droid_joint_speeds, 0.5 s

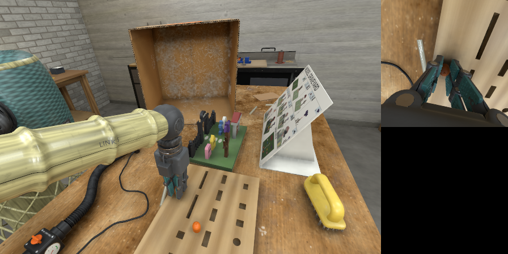R joints 120 57 53 117 -80 -74 -8, 649 -291 39, 0 0 -100, 88 -47 0, 17. Torso joints 588. Base. Camera 706 -678 479, 0 86 -51, 100 -5 -8

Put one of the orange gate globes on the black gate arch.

[0.06, -0.13, 0.12, -0.07, 0.15, -0.10, 0.04, 0.92, -0.001, 0.000, 0.000, 0.000]
